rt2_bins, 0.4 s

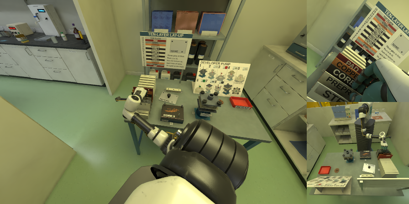R 486 -474 153, 23 -42 -88, 42 -77 48, 8, tips 15 35 124, 21 58 126, 4 58 125, -12 58 121, -27 61 109. Base. Head -52 46. Camera 41 -68 706, 43 -55 -72, -78 -62 0

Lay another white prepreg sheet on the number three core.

0 128 128 124 128 128 128 236 127 128 129 128 128 128 128 128 128 128 128 128 128 128 128 128 128 128 128 128
